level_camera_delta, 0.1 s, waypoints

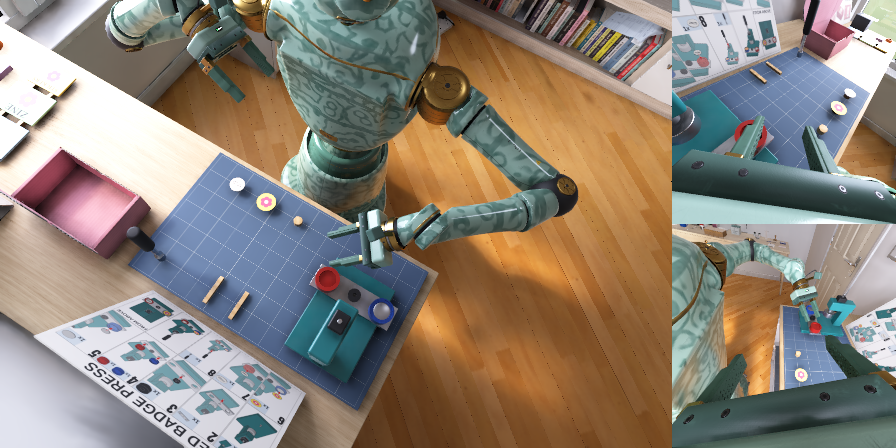R -113 675 555, 70 48 -53, -39 -36 -85, 110. L 63 848 265, -82 57 -6, -7 1 100, 54. Base. Camera 1815, 7 93 35, 100 -8 0

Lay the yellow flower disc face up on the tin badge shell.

R500501499 L449513549500519498500 B500500500
